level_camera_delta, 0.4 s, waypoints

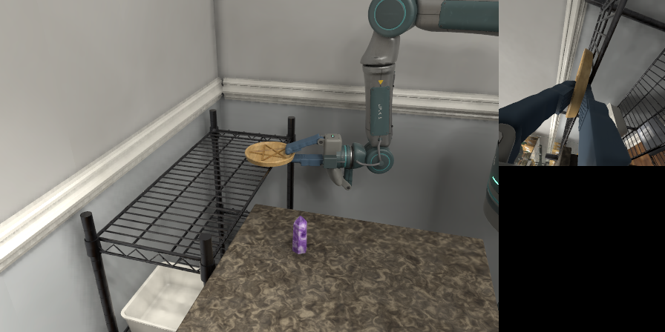R 87 520 1090, -100 0 8, 0 100 -1, 9. Camera 526, -1 45 89, 100 3 0

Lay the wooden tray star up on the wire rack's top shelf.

R500506500500500500527
